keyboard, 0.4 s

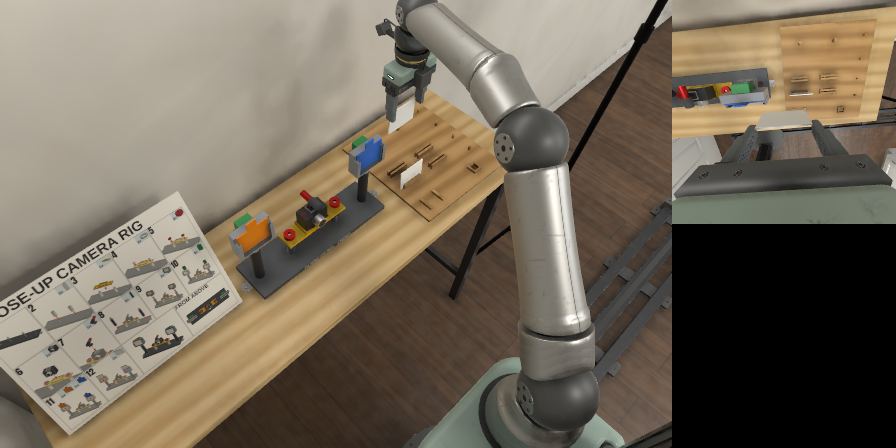R 155 760 852, 2 100 -2, 74 0 67, 78. Base. Camera 1060, 1 82 58, 100 -1 0

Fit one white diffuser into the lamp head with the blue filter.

> a55 r26 s42 i1 j1 x8
